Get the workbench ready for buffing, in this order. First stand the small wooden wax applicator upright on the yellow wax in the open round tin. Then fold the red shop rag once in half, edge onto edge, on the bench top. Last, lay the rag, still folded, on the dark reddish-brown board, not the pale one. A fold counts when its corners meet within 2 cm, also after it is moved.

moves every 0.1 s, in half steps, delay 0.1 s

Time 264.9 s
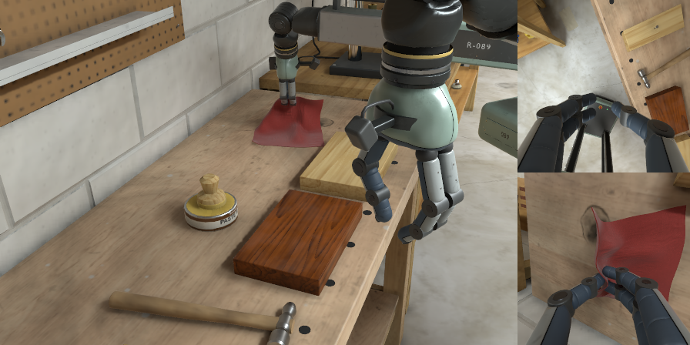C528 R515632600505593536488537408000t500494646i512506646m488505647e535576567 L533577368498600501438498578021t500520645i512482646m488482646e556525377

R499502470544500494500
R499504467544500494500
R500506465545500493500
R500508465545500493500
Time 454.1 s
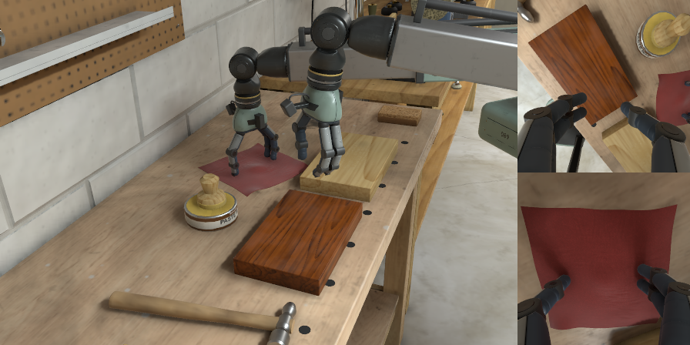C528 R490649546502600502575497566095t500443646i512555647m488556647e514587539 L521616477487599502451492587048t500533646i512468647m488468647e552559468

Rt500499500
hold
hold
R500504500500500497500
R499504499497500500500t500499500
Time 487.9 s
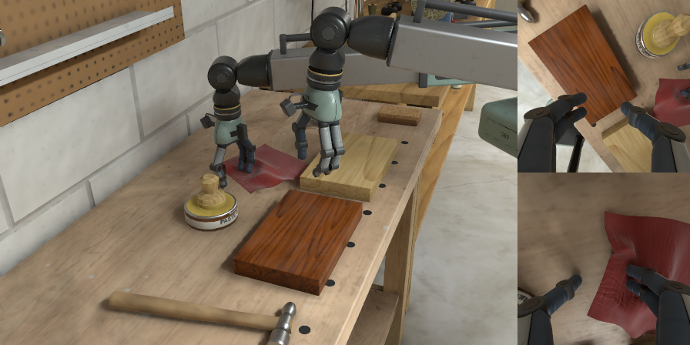C528 R479650531501600502558498581061t500460645i512538646m488538646e503587527 L520616477487599502451492587048t500533646i512468647m488468647e552559469

Rt500501501m500496501
R499500501t500502500i500497500m500497500
Rt500503500
Rt500504500m500498500
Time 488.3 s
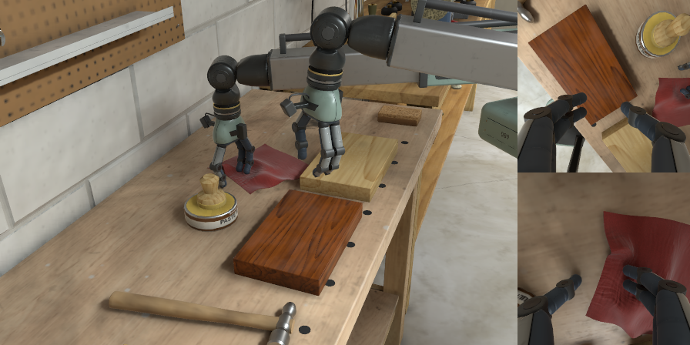C528 R479650531501600502558498581057t500460646i512534646m488535647e503587527 L521616477487599502451492587048t500533646i512468647m488468647e552559469

Rt500505500
Rt500505500
Rt500505500m500499500
Rt500497500i500507500m500506500
R501490501t500482500i500519500m500521500
R501478501t500472499i500524500m500531498
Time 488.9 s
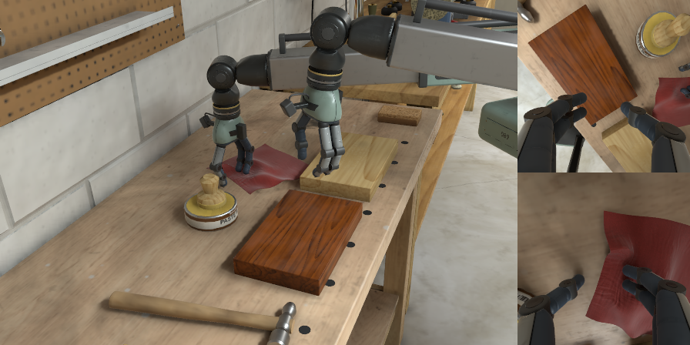C528 R479650531501600502558498581062t500460646i512539647m488539647e503587528 L520616477487599502451492587048t500533646i512468647m488468647e552559469

R500460500m500526498
R501450499500494500500t500489499m500510499
R510454499500484500500t500499500m500499500
R518464502500470500500t500503500m500496501
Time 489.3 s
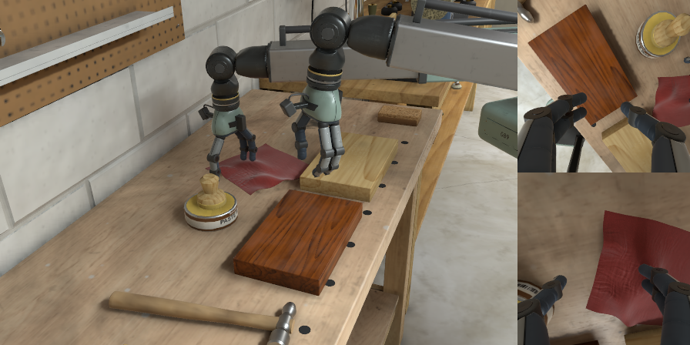C528 R479643531501600502556498583104t500439645i512558647m488561646e503581528 L520616477487599502451492587048t500533646i512468647m488468647e552559469

R525476504500462500500
R527484505500458500500t500501500
R527490505500458500500
R527492505497458500500
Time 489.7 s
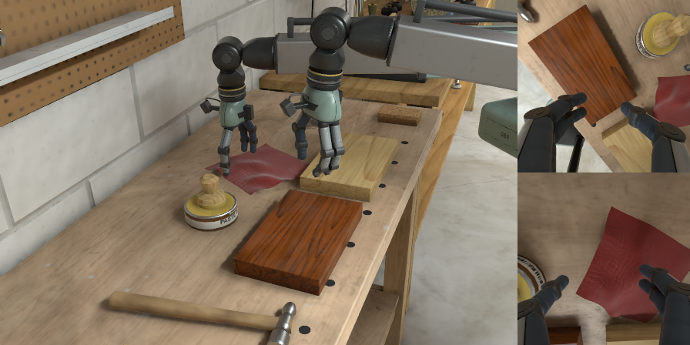C528 R483640532501600502535498594100t500441645i512558646m488558647e508579528 L520616477487599502451492587048t500533646i512468647m488468647e552559469

R527492505497458500500
R527490505497460500500
R527490505500460500500
R527492505500462500500
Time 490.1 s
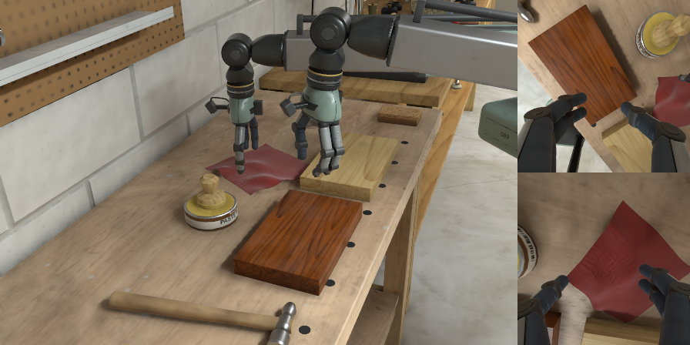C528 R488638533500600501510499599100t500441645i512558646m488558647e512578530 L520616477487599502451492587048t500533646i512468647m488468647e552559469

R523494503500466500500
R516494502500476500500
R508496500500486500500
R504496499
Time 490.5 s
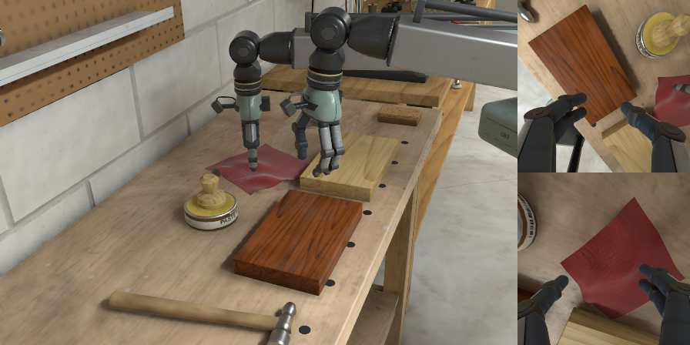C528 R491638534500600501494499600100t500441645i512558646m488558647e516577530 L520616477487599502451492587048t500533646i512468647m488468647e552559469

hold
hold
R505508520
R510520540
R513534557
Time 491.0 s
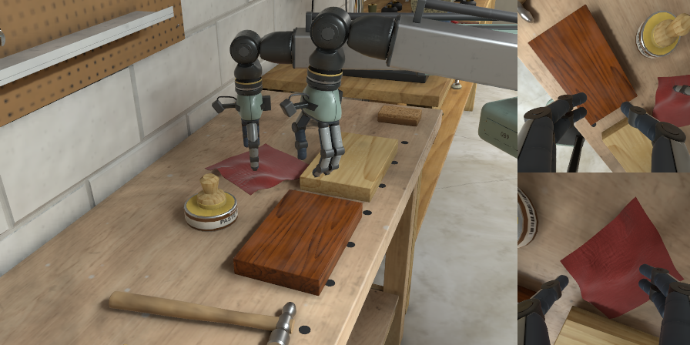C528 R491638536500600501493499600100t500441645i512558646m488558647e516578533 L520616477487599502451492587048t500533646i512468647m488468647e552559469

R511540555
R509546538
R505546520
R501532504500500500500
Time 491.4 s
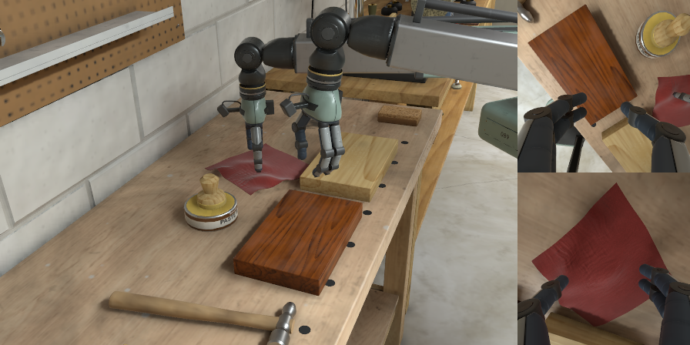C528 R493646544500600501493499600100t500441645i512558646m488558647e518585539 L520616477487599502451492587048t500533646i512468647m488468647e552559468

hold
R501502499
hold
hold
R501498499
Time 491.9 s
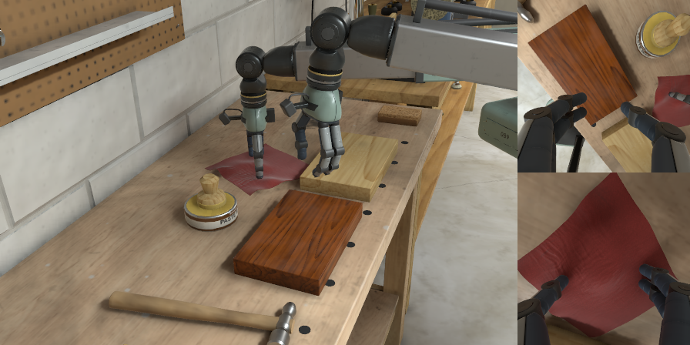C528 R493649545500600500493500600100t500441645i512558646m488558647e518587539 L520616477487599502451492587048t500533646i512468647m488468647e552559469

R501500499
R501502499
R501504499
R500504500
R500506500
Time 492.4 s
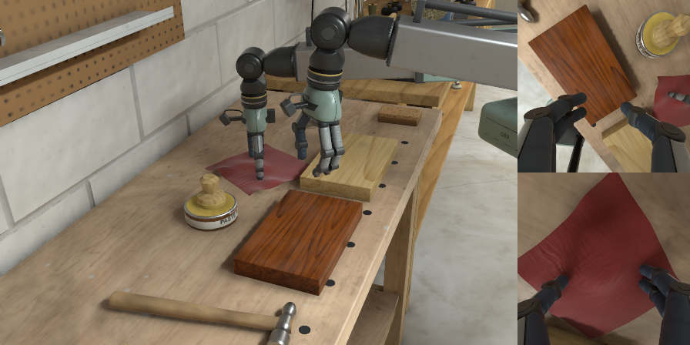C528 R493650545500600501493499600100t500441645i512558646m488558647e518587539 L520616477487599502451492587048t500533646i512468647m488468647e552559469

hold
hold
R501504499499498499500
R501504499499496499500m500499500
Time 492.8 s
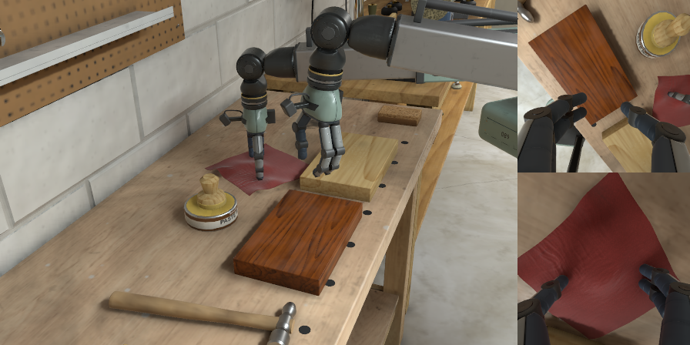C528 R493650545500600501493499600101t500441645i512558646m488558647e518587539 L521616477487599502451492587048t500533646i512468647m488468647e552559469

R503504497497492500500
R503504500497488500500i500500501
R503504503500482500500
R503504506500478500500i500499501
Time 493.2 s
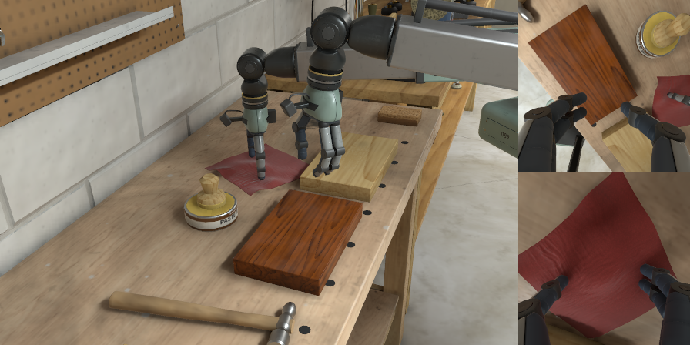C528 R494650545500600501487499599101t500440645i512559646m488558646e518587539 L521616477487599502451492587048t500533646i512468647m488468647e552559469

R501504507499474499500t500501501
R503502509499472499500
R503502509499474499500i500498501
R503504509499476499500
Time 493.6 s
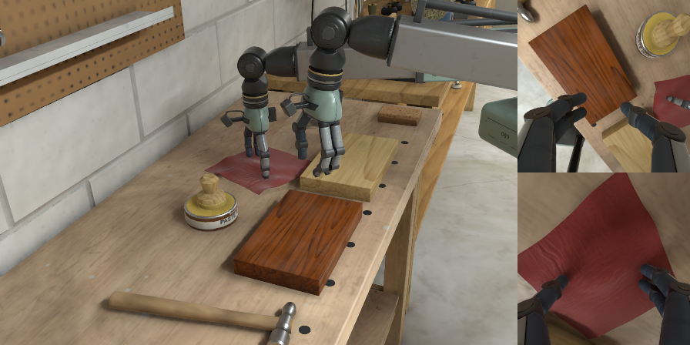C528 R494650546500600501472499596101t500440646i512559647m488558646e518587540 L521616477487599502451492587048t500533646i512468647m488468647e552559469

R501504507499482499500i500498500
R501504504499488499500
Rt500501500
hold
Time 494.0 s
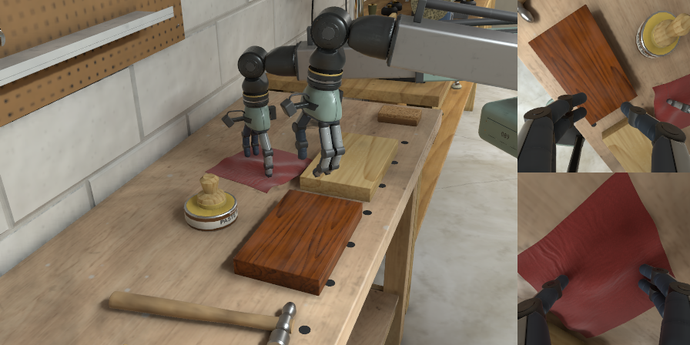C528 R494650547500600501465500594100t500441646i512558646m488558647e518587541 L521616477487599502451492587048t500533646i512468647m488468647e552559469

Rm500501500
hold
R499496499
R499480499t500501499
R497464494500494500500
R491456484500484500500
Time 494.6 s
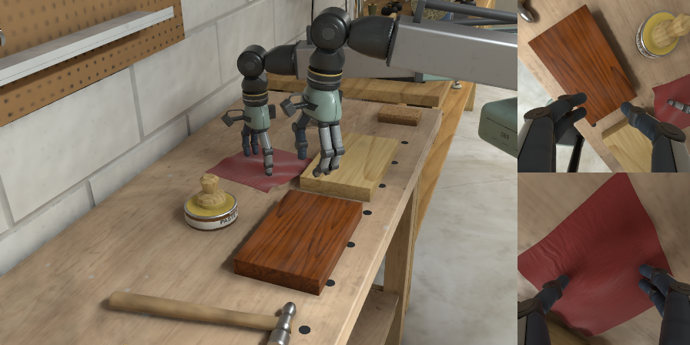C528 R494647547501600500464500593099t500442645i512557647m488558647e518585541 L520616477487599502451492587048t500533646i512468647m488468647e552559469

R484464474500474500500t500499500i500501500
R475480465500466500500
R473490462501462501500
R473496460500458503500
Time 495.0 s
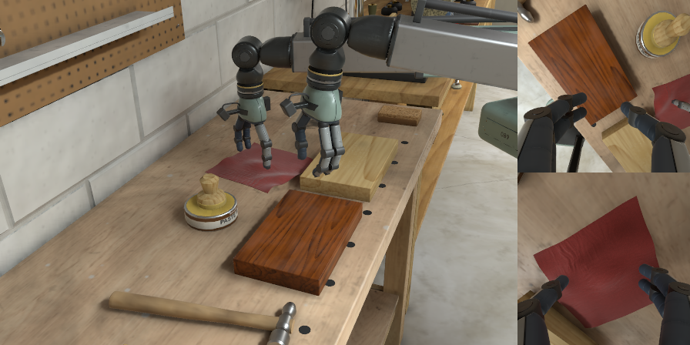C528 R490643542500600501447500585100t500441645i512558647m488558647e515582537 L520616477487599502451492587048t500533646i512468647m488468647e552559469

R473498460500458503500
R473498460500458500500
R473502460500462500500
R477512467500466500500
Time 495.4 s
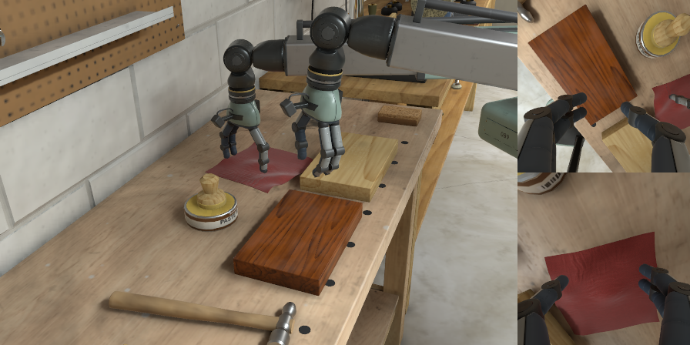C528 R485643535500600501428499569100t500441645i512558647m488558647e510582531 L520616477487599502451492587048t500533646i512468647m488468647e552559469

R481522474500472500500
R491532484
R496532493
R500522497
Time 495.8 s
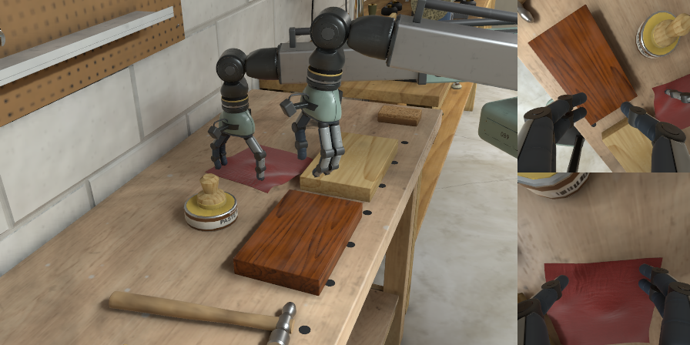C528 R483648532500600501420499560100t500441645i512558647m488558647e508586528 L520616477487599502451492587048t500533646i512468647m488468647e552559469

hold
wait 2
R501498501
R501500501
R500504500
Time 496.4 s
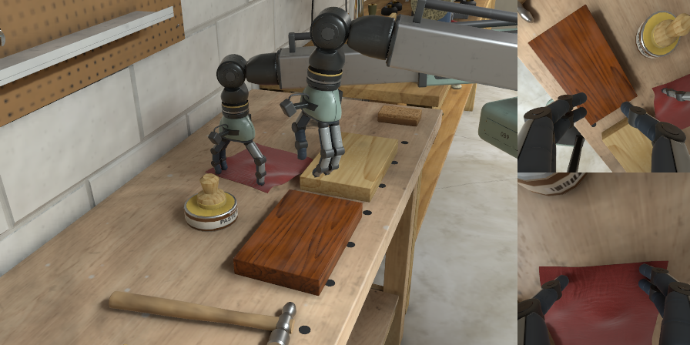C528 R483650532500600501420499560100t500441645i512558647m488558647e508587529 L520616477487599502451492587048t500533646i512468647m488468647e552559469

R501504499
R501506499
hold
hold
R501504499m500499500
hold
Rt500500501
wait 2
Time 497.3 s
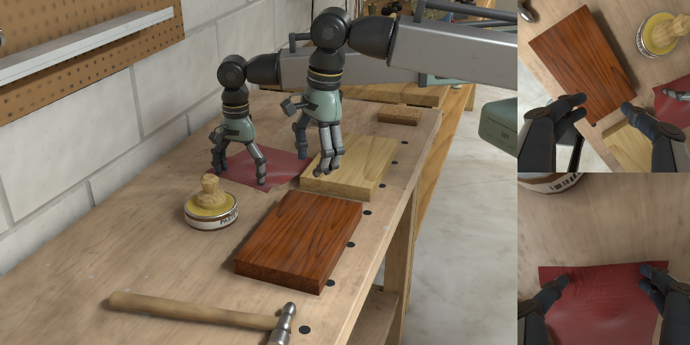C528 R483650532500600501420499560100t500441646i512558647m488558646e508587529 L521616477487599502451492587048t500533646i512468647m488468647e552559469

Rt500505500i500495500m500494500
Rt500504500
Ri500495500
R500502500t500504500i500494500m500494500
Ri500494500
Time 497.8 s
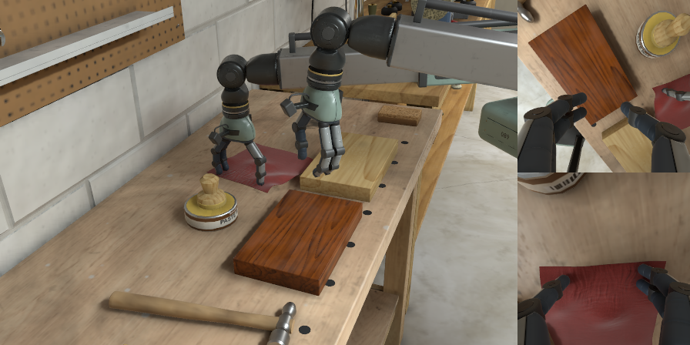C528 R483650532500600500420499560095t500442645i512555646m488554646e508587529 L521616477487599502451492587048t500533646i512468647m488468647e552559469

Rt500502500
R501504499t500509501i500492501m500492501
Rt500521500i500484500m500483500
Rt500532498i500476499m500475499
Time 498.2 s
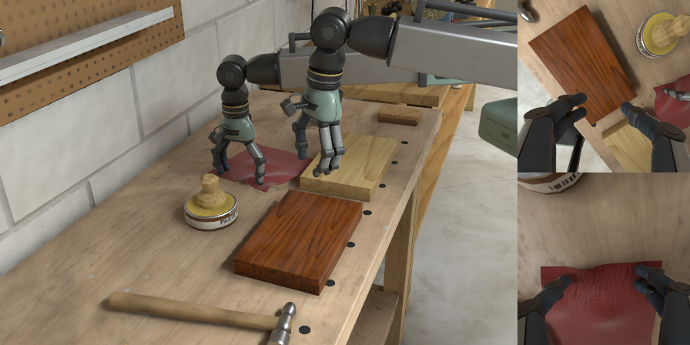C528 R483650532500600501420499560086t500446646i512550646m488549646e508587529 L521616477487599502451492587048t500533646i512468647m488468647e552559469

R499504499t500528497m500479498
Rt500516497
R500502500t500510498i500488499m500488499
Rt500504500i500492500m500492500
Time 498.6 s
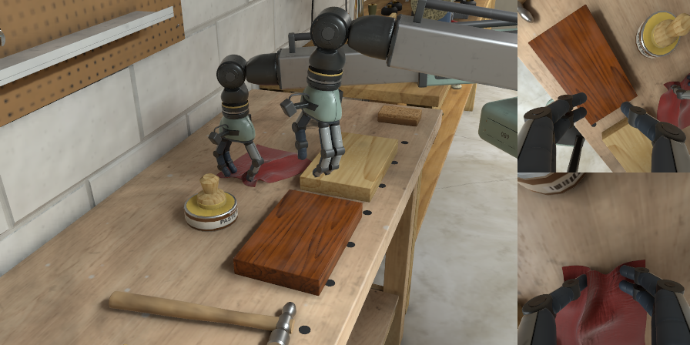C528 R483650532500600501420499560037t500474643i512529645m488527645e508587529 L520616477487599502451492587048t500533646i512468647m488468647e552559469

Rt500501501i500494500m500495500
Ri500497501m500498501
Rt500498501
hold
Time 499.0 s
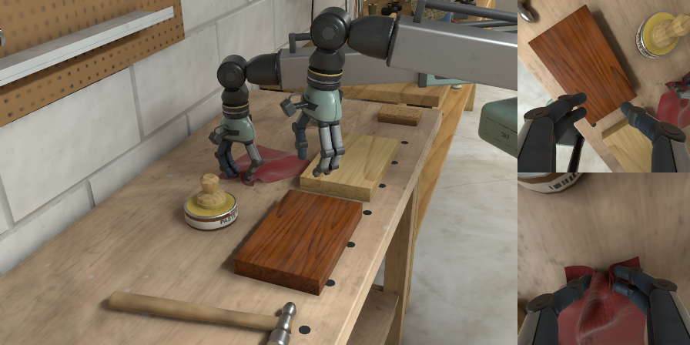C528 R483650532499600501420499560029t500476644i512522646m488521646e508587529 L520616477487599502451492587048t500533646i512468647m488468647e552559469

hold
R500502497501500501500t500493501i500506501m500507501
Rt500482502i500518502m500519502
Rt500475502i500527501m500528501
Rt500476501i500526500m500527500
Rt500480499i500522498m500522498
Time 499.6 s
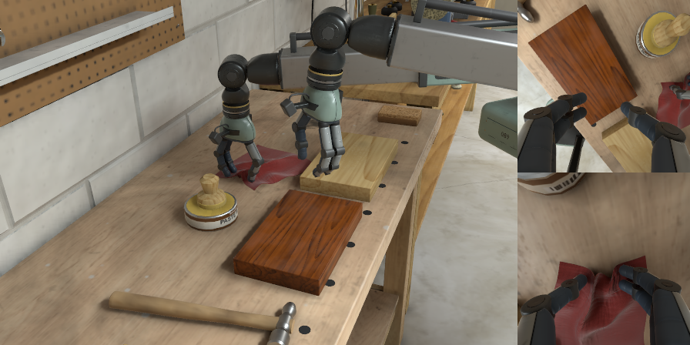C528 R483649532499600501420498560062t500460646i512539647m488539647e508587528 L521616477487599502451492587048t500533646i512468647m488468647e552559469

Rt500485499i500515498
Rt500489499i500503500m500502500
Ri500497500m500497500
Rt500497500i500495501m500496501
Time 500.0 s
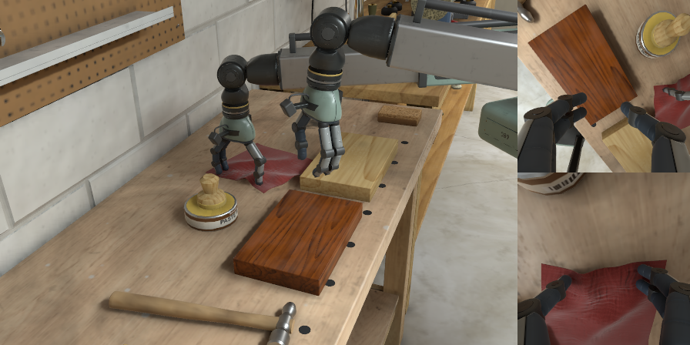C528 R483650532499600501420499560094t500443645i512555646m488554646e508587528 L520616477487599502451492587048t500533646i512468647m488468647e552559469

Rt500504501i500498501m500498501
Rt500513501i500495501m500495501
Rt500520501i500491501m500490501
Rt500528499i500483500m500483500
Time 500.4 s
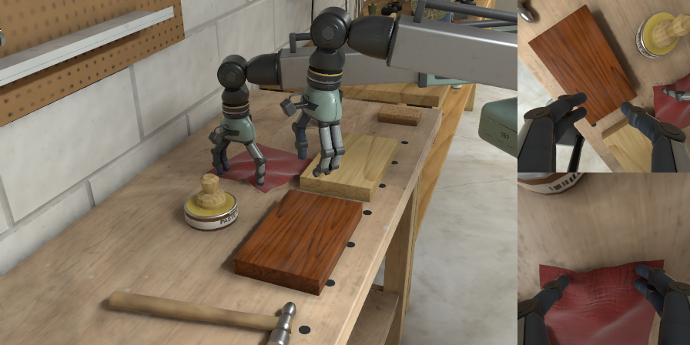C528 R483650532499600501420499560088t500446645i512551647m488550647e508587528 L521616477487599502451492587048t500533646i512468647m488468647e552559469

Rt500528497i500482499m500482499
Rt500518498i500488499m500488499
R500502500t500512498i500488498m500488498
Ri500491499m500490499
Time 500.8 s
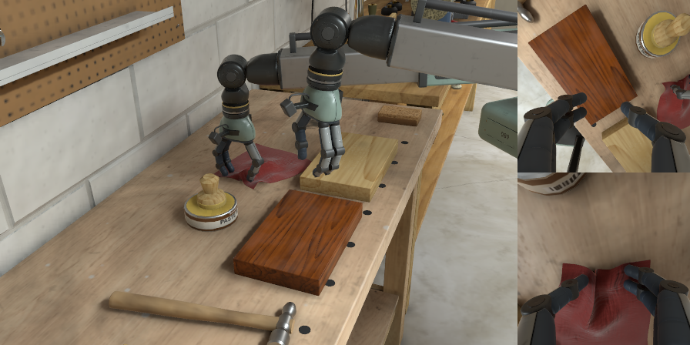C528 R483650532499600501420498560044t500473644i512535646m488534646e508587528 L520616477487599502451492587048t500533646i512468647m488468647e552559469

Rt500503501m500493500
Rt500500501
Ri500499501
R501500499t500499501
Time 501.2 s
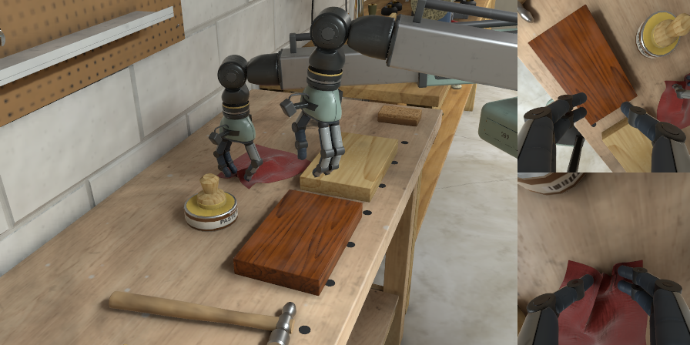C528 R483650532499600501420498560033t500477644i512527646m488527646e508587528 L520616477487599502451492587048t500533646i512468647m488468647e552559469

Rt500486502i500511502m500511501
Rt500476502i500517501m500517501
Ri500517501m500517501
Ri500512500m500512500
hold
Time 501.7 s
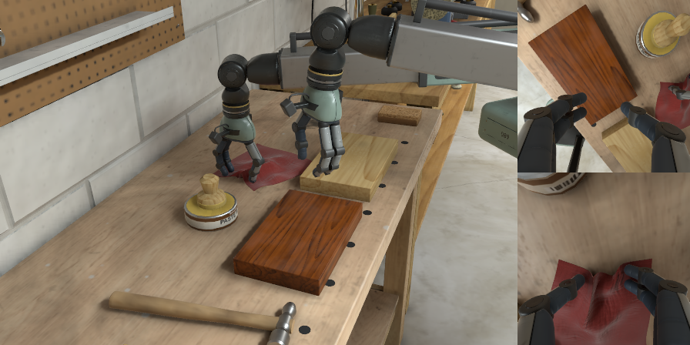C528 R483650532499600501420498560066t500458646i512542647m488542647e508587528 L521616477487599502451492587048t500533646i512468647m488468647e552559469

hold
hold
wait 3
Rt500488500i500513500m500513500
hold
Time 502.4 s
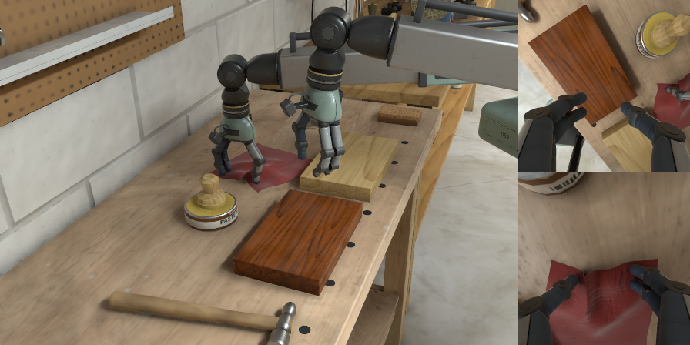C528 R483650532499600501420499560076t500453646i512547647m488547647e508587528 L521616477487599502451492587048t500533646i512468647m488468647e552559469

Rt500488500i500512500m500512500
Rt500491500i500509500m500509500
Rt500492500
Rt500492500
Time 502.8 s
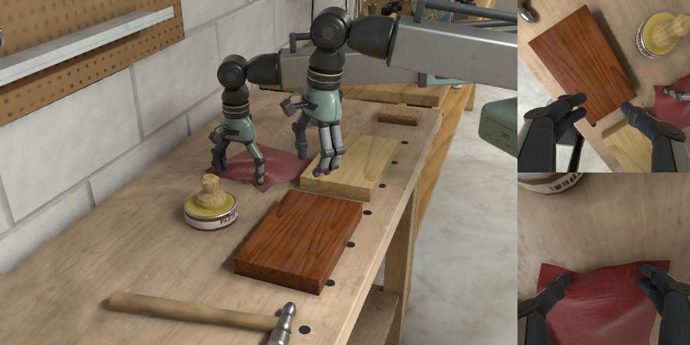C528 R483650532499600501420499560102t500441646i512561647m488561647e508587528 L520616477487599502451492587048t500533646i512468647m488468647e552559469

Rm500502499
Rt500497499
hold
hold
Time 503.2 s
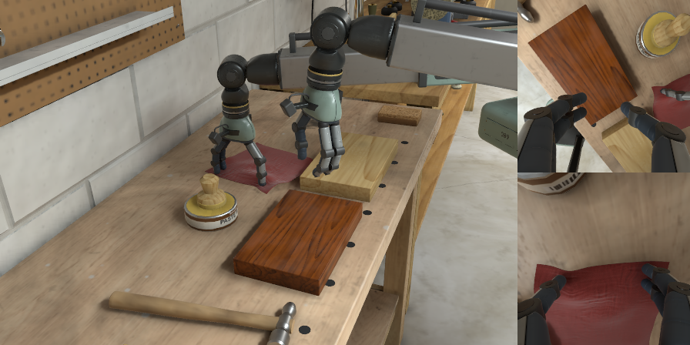C528 R483650532499600501420499560108t500437645i512562647m488562647e508587528 L520616477487599502451492587048t500533646i512468647m488468647e552559469

R501484499
R501470499
R501468499
hold
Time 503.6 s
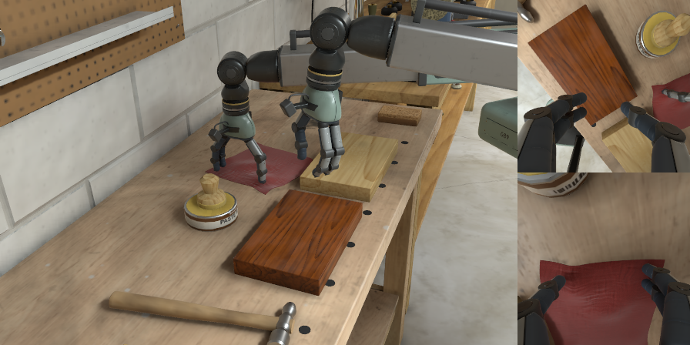C528 R483646532499600501420498560109t500436645i512562647m488562646e509584528 L520616477487599502451492587048t500533646i512468647m488468647e552559469

hold
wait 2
Rt500503500i500497499m500497500
Rt500518503i500485502m500482502
Rt500523503i500481502m500481502
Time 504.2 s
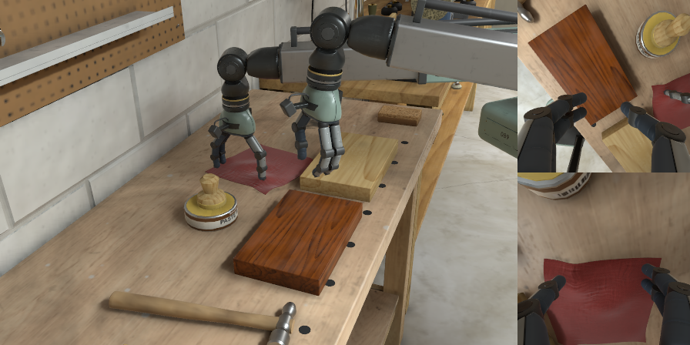C528 R483646532499600501420498560101t500440646i512558647m488558647e509584528 L520616477487599502451492587048t500533646i512468647m488468647e552559469

Rt500521502i500481501m500481501
Rt500513500i500485500m500484500
Rt500508498i500489498m500488498
Rt500507498i500492498
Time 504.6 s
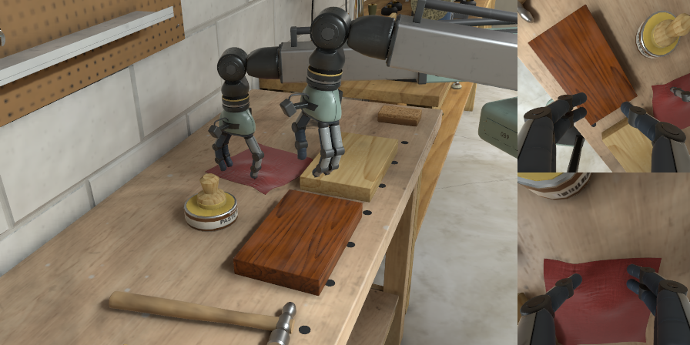C528 R483646532499600501420498560059t500462647i512538648m488537648e509584528 L520616477487599502451492587048t500533646i512468647m488468647e552559469

Rm500496499
hold
hold
Ri500499500
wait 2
R499510499500498500500
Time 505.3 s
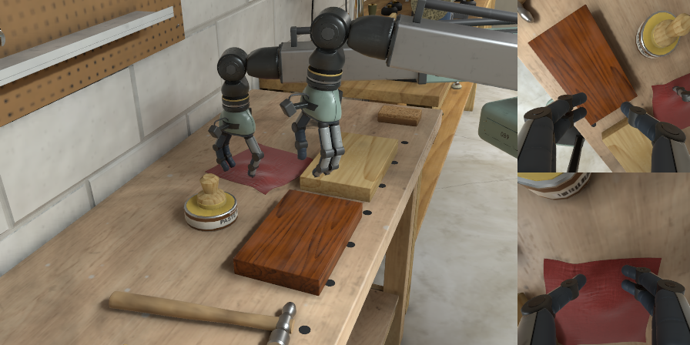C528 R483646532499600501420498560049t500466646i512533647m488533647e509584528 L520616477487599502451492587048t500533646i512468647m488468647e552559469

R496522498
R496522498499498499500
hold
hold
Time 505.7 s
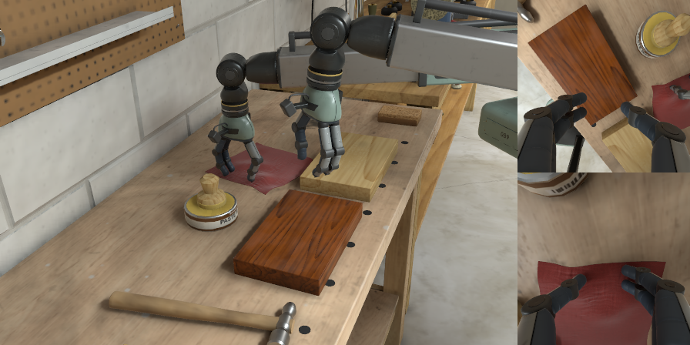C528 R482649532499600501419499559049t500466646i512533647m488533647e508587528 L520616477487599502451492587048t500533646i512468647m488468647e552559469

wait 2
R501500499
R501502499
hold
R500502500
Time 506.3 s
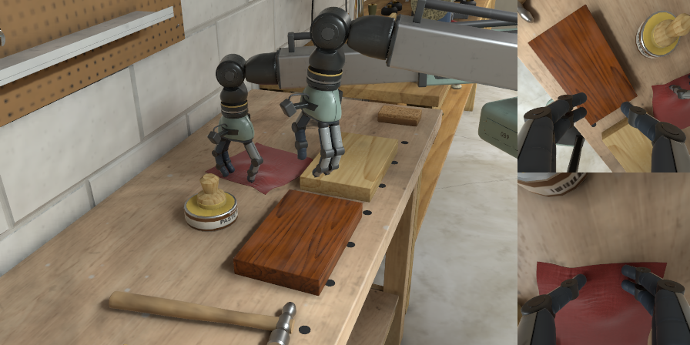C528 R482650532499600501419499559049t500466646i512533647m488533647e508587528 L520616477487599502451492587048t500533646i512468647m488468647e552559469

R500504500
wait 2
Rt500508500i500492500m500492500
Rt500515499
Rt500516498
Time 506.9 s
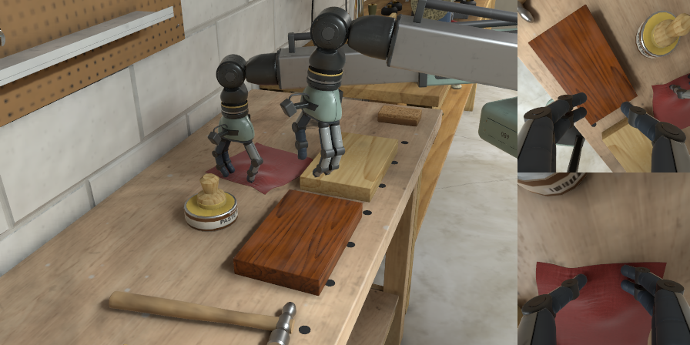C528 R482650532499600501419499559040t500472646i512528646m488529646e508587528 L521616477487599502451492587048t500533646i512468647m488468647e552559469

hold
Rt500505499
hold
hold
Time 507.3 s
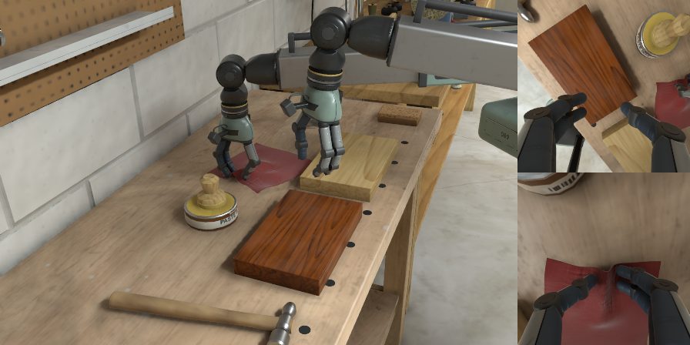C528 R482650532499600501419498559026t500483644i512526646m488526646e508587528 L521616477487599502451492587048t500533646i512468647m488468647e552559469

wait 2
R501492499
R501482499
hold
R500486500
hold
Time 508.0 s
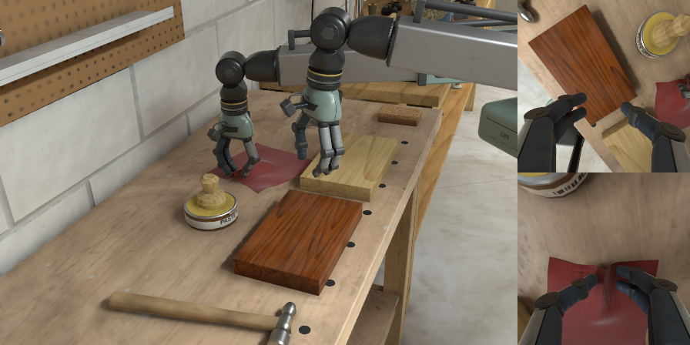C528 R482648532499600501419499559025t500483644i512525646m488525646e507585529 L520616477487599502451492587048t500533646i512468647m488468647e552559469

hold
R501498499
hold
R501492499t500486501i500506500m500506500
R501478499500502500500t500484501i500507500m500507500
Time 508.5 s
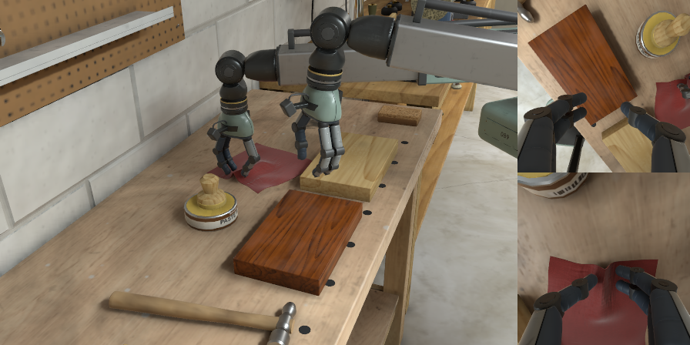C528 R482647532499600501419499559027t500481644i512525646m488525646e507585529 L520616477487599502451492587048t500533646i512468647m488468647e552559469

R500466497500508500500t500486501
R500468497500520500500
R497478497501532501500
R497488497501540501500
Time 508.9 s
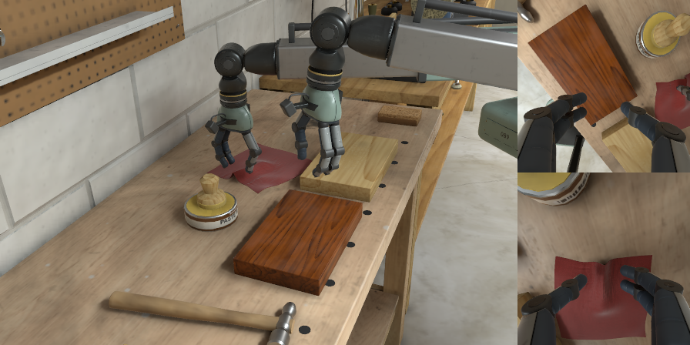C528 R482643532499600501426499567047t500467645i512531646m488531646e507581528 L520616477487599502451492587048t500533646i512468647m488468647e552559469

R497492497501544501500
R497494497500544500500
R497496497500546500500
R497496494500544500500
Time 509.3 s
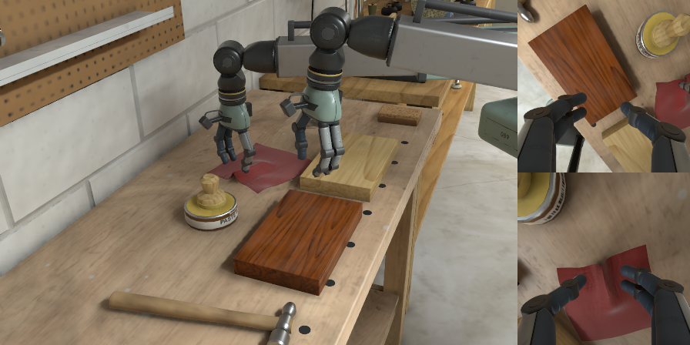C528 R481642532499600501446499584047t500467645i512532646m488532646e507581528 L520616477487599502451492587048t500533646i512468647m488468647e552559469

R497498494503544500500
R499498496503544500500
R497498497501546501500
R497498497500546500500
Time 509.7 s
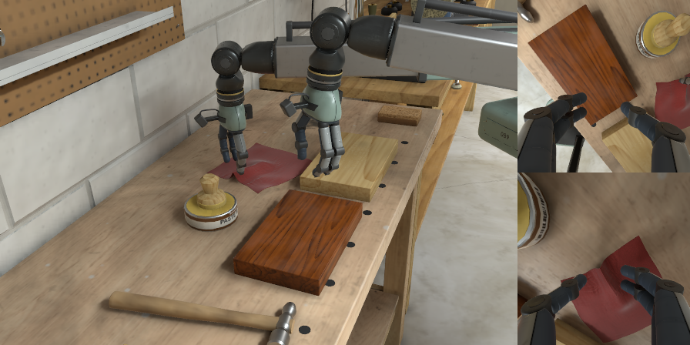C528 R481642531500600503471497596047t500467645i512532646m488532646e506581527 L520616477487599502451492587048t500533646i512468647m488468647e552559469

R496498496500546500500
R499498496500544500500
R499498496501544501500
R499498496501544501500
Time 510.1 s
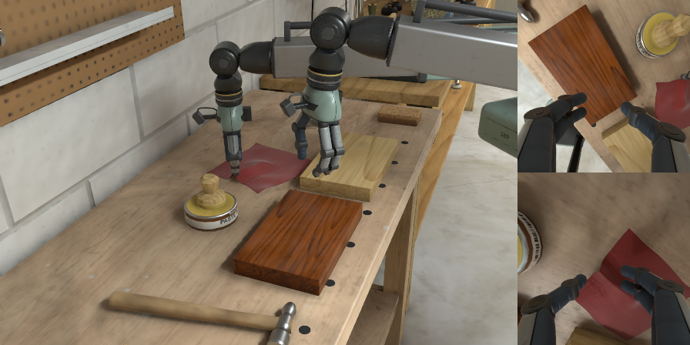C528 R480642531500600503498497600047t500467645i512532646m488532646e505581527 L520616477487599502451492587048t500533646i512468647m488468647e552559469

R496498496501544501500
R496498496500544500500
R497498497500544500500
R497498497500546500500
